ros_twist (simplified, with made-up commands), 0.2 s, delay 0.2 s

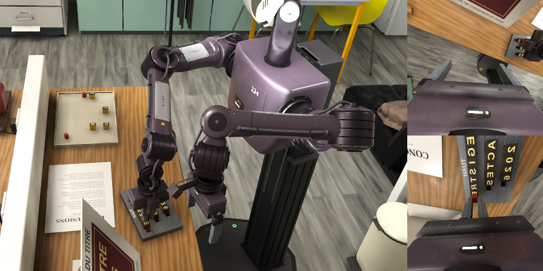R 492 93 890, 0 0 -100, -100 -2 0, 11. L 456 335 1126, 0 0 -100, 0 -100 0, 110. Base. Camera 881 973 2029, -41 -65 -64, -89 45 10

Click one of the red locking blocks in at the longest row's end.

right_twist: {linear: {x: -0.001, y: 0.006, z: -0.019}, angular: {x: 0.00, y: 0.00, z: 0.00}}
right_gripper: {position: 0.000}
left_twist: {linear: {x: 0.001, y: -0.004, z: 0.001}, angular: {x: 0.00, y: 0.00, z: 0.00}}
left_gripper: {position: 0.110}
cmd_vel: {linear: {x: 0.000, y: 0.000}, angular: {z: 0.00}}
